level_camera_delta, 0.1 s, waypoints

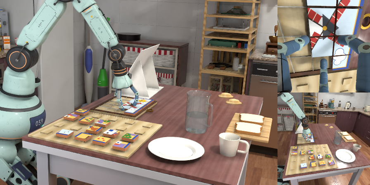R -43 492 1598, 19 98 5, 60 -8 -79, 66, tips 0 -42 147, 35 20 147, -35 20 146. Base. Camera 527, 1 26 97, 100 -4 0

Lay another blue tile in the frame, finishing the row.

R499487499500500500501t500501500i500500500m499500500 B500500500
